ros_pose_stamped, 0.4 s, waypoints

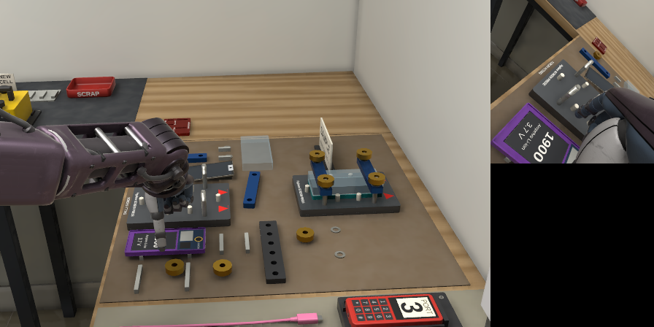R 374 -260 43, 1 0 -100, 38 93 0, 60, tips 13 -10 104, 13 89 104, 6 37 62, -8 34 55, -18 33 50. Base. Camera 190 -968 537, 36 80 -48, 91 -42 -2
pose: {position: {x: 0.3737, y: -0.2600, z: 0.0434}, orientation: {x: 0.193, y: 0.981, z: 0.002, w: 0.002}}
gripper: {position: 0.0602}
thumb: {thumb_x: 0.0130, thumb_y: -0.0098, thumb_z: 0.1035}
index: {index_x: 0.0131, index_y: 0.0891, index_z: 0.1038}
middle: {middle_x: 0.0056, middle_y: 0.0369, middle_z: 0.0621}
ring: {ring_x: -0.0081, ring_y: 0.0337, ring_z: 0.0555}
little: {little_x: -0.0181, little_y: 0.0327, little_z: 0.0501}
base: {forward: 0.0000, left: 0.0000, turn_left: 0.000}

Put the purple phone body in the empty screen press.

pose: {position: {x: 0.3738, y: -0.2600, z: 0.0433}, orientation: {x: 0.193, y: 0.981, z: 0.002, w: 0.002}}
gripper: {position: 0.0505}
thumb: {thumb_x: 0.0127, thumb_y: -0.0025, thumb_z: 0.1047}
index: {index_x: 0.0132, index_y: 0.0845, index_z: 0.1056}
middle: {middle_x: 0.0056, middle_y: 0.0369, middle_z: 0.0622}
ring: {ring_x: -0.0081, ring_y: 0.0338, ring_z: 0.0553}
little: {little_x: -0.0180, little_y: 0.0328, little_z: 0.0497}
base: {forward: 0.0001, left: -0.0001, turn_left: 0.000}
